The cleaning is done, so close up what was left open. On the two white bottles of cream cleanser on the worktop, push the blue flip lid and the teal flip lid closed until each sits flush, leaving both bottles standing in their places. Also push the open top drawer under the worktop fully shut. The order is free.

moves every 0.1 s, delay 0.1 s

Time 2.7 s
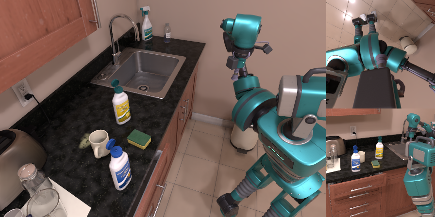C541 R565605411500600500456500590040e578594471

hold
R494501503500501502500
R485503507499503505500
R475505512498505507500
R467507516497507510500
R460509518497508513500e498517512
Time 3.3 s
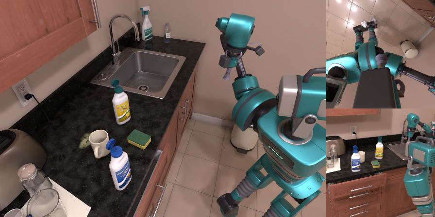C541 R559606414494600499460499592040e576597473

R455510520497509514500e507513511
R453509522497509515500e508513511
R451510523497509516500e506514510
R451510523497510516500e500517510
R452510523497510516500e493521509
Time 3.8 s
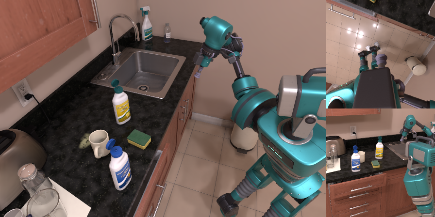C541 R534611425468595495477497597040e577606480

R451510522497510516500e490523509
R451510522497510516500e488523507
R451510522497510516500e488523506
R451510522496510516500
R451509522496510516500
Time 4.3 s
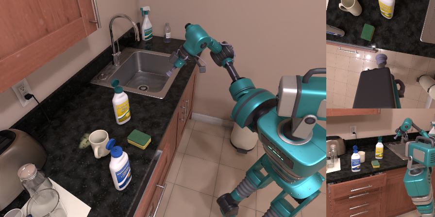C541 R504618439439579498498500600040e572618484

R451509521497510516500
R450510519497510516500
R449510517497510516500
R452508514497509515500
R458506510497508513500e484509495
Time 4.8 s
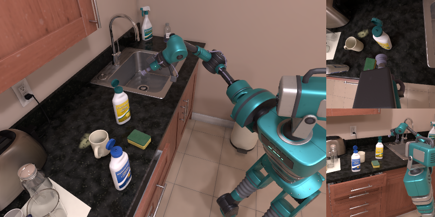C541 R476623449420559507515509598040e564628484

R467505507498506510500e489500495
R475503504499505508500e494495496
R484501502499503506500e494495496
hold
R499500500500500501500
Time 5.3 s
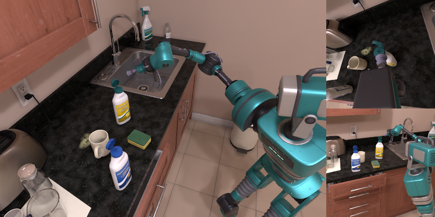C541 R462625452413547513522515596040e558629481

hold
R500500499
R492500501
R481502502
R473503503
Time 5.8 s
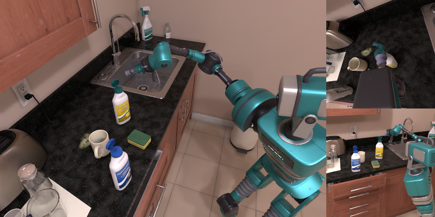C541 R460626453413547513522515596040e557627481

R469503504
R470504504
R473506504
R479508503
R486511502
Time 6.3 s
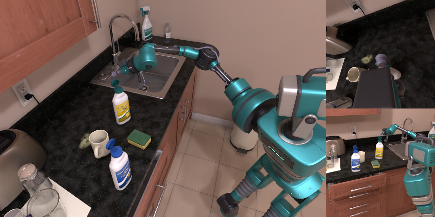C541 R444629454413547513522515596040e550616472

R494510501
R500507499
R503505497
R506502494
R507501493
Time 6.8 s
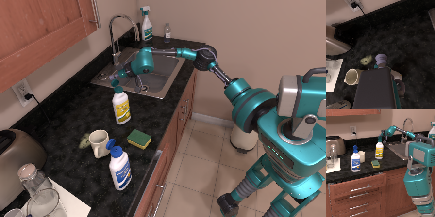C541 R443633453413547513522515596040e548616471

R508502493
R508502492
R508502492
R507504493
R506508494
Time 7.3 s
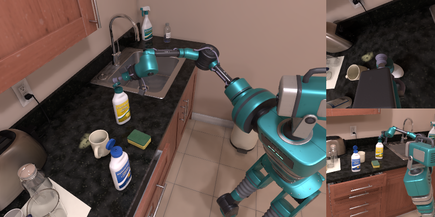C541 R447634449413547512522515596040e550616473

R505509495
R503508497
R501507499
R500507500
R500506500
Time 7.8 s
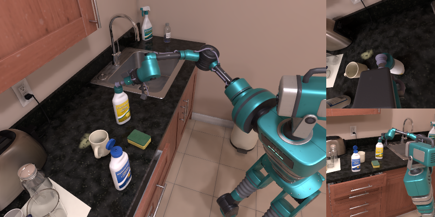C541 R449638447413547512522515596040e551618474

R500505500
hold
hold
R499501501
R499495501
R499489499
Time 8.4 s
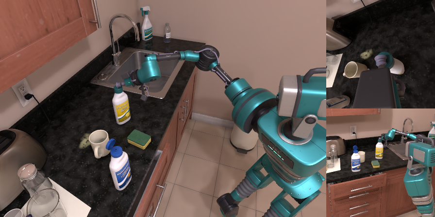C541 R449639447413547512522515596040e551618474

R496486489500499498500
R495487477500498497500
R499488465500497496500
R506489457499497494500e491482481
R512490453499496494500
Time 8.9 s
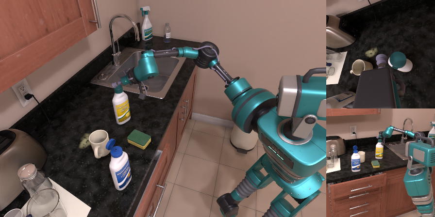C541 R448633438414551510520514597040e548610467

R515492451499496494500
R517493451499496493500
R518494451500496493500
R519494451500496494500
R518495452499497496500
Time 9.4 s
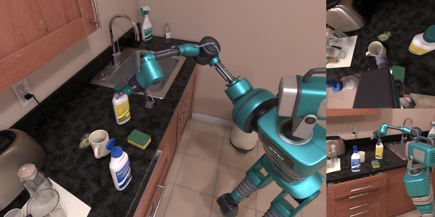C541 R456628411421561504515513598040e545600456

R518495451499498498500e495486474
R517496451500499499500e491492474
R516497450e486499474
R515499451e484503473
R513500456e485504474
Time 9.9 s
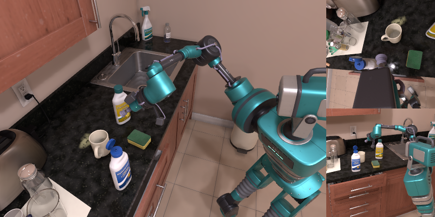C541 R466626384423564501513513598040e541594441

R511500463e487505477
R508501472e489506482
R505501480e491506487
R502500490
hold
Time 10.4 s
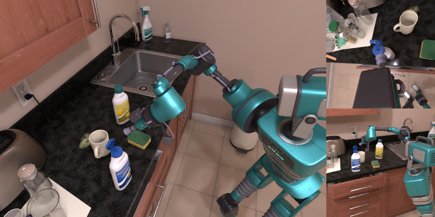C541 R472626365423564501513513598040e534596429

R500500500
hold
R498500500
R489501501e494508499
R479502502e489514496
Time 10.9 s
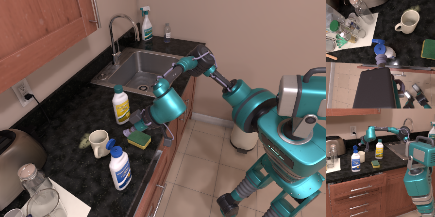C541 R471626365423564501513513598040e534597429

R471504502e489513493
R469504501e490511490
R472505500e489514490
R476508500e489517492
R482510501e491515495
